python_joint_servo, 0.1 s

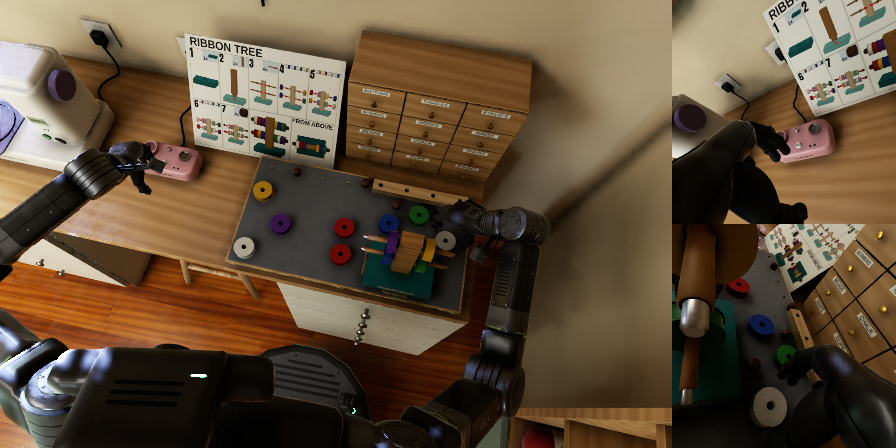R joints 31 35 -5 79 67 -88 -46, 500 -328 81, -8 6 -99, 63 78 0, 58, tips 15 10 124, 24 83 126, 6 83 125, -10 40 66, -21 39 59. L joints 53 70 -52 113 48 -76 59, 478 379 186, 0 0 -100, -95 -33 0, 59, tips 15 -10 124, 24 -84 125, 6 -83 125, -10 -40 66, -21 -39 60. Torso joints 319. Base. Camera 77 -132 1059, 38 7 -92, 18 -98 0
right.servo_j([0.547, 0.614, -0.096, 1.383, 1.166, -1.535, -0.809])
right.gripper.move(0.058)
right.move_thumb(0.015, 0.010, 0.124)
right.move_index(0.024, 0.083, 0.126)
right.move_middle(0.006, 0.083, 0.125)
right.move_ring(-0.010, 0.040, 0.066)
right.move_little(-0.021, 0.039, 0.059)
left.servo_j([0.931, 1.229, -0.906, 1.965, 0.842, -1.324, 1.026])
left.gripper.move(0.059)
left.move_thumb(0.015, -0.010, 0.124)
left.move_index(0.024, -0.084, 0.125)
left.move_middle(0.006, -0.083, 0.125)
left.move_ring(-0.010, -0.040, 0.066)
left.move_little(-0.021, -0.039, 0.060)
torso.move(0.319)
base.move(0.000, 0.000, 0.000)

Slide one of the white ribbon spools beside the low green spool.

right.servo_j([0.541, 0.612, -0.095, 1.377, 1.166, -1.528, -0.817])
left.move_thumb(0.015, -0.009, 0.124)
base.move(0.000, 0.000, 0.001)
